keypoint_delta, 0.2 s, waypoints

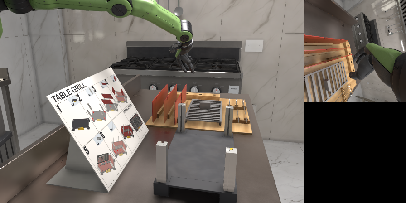R 168 232 1225, 47 87 15, -35 3 94, 40, tips 15 19 124, 24 74 125, 6 74 126, -10 40 66. Base. Camera 1318, -1 30 95, 100 2 0

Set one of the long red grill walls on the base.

R501500499t500500500r500501500 B500500525
